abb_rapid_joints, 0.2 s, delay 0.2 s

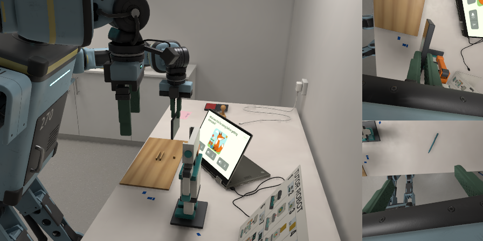R joints 3 134 30 103 132 -88 30, 409 -346 492, 0 0 -100, 0 -100 0, 110. L joints 106 35 -79 101 89 -100 -35, 486 159 300, 0 0 -100, 99 -17 0, 8. Torso joints 467. Base. Camera 520 -991 757, -1 92 -39, 100 2 1
T_ROB_R: MoveAbsJ [3.1,133.8,30.2,103.2,132.4,-87.8,30.3], vmax, fine, tool0;
T_ROB_R: g_MoveTo 110.0;
T_ROB_L: MoveAbsJ [105.6,35.4,-78.7,100.5,89.3,-99.7,-35.0], vmax, fine, tool0;
T_ROB_L: g_MoveTo 8.1;
Set_torso [466.8];
Set_base [0.0,0.0,0.0];

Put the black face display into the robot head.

T_ROB_R: MoveAbsJ [3.2,133.7,30.2,103.2,132.5,-87.9,30.3], vmax, fine, tool0;
T_ROB_L: MoveAbsJ [114.7,20.0,-80.5,84.5,94.8,-102.0,-34.3], vmax, fine, tool0;
T_ROB_L: g_MoveTo 0.5;
Set_base [-0.1,0.2,0.0];
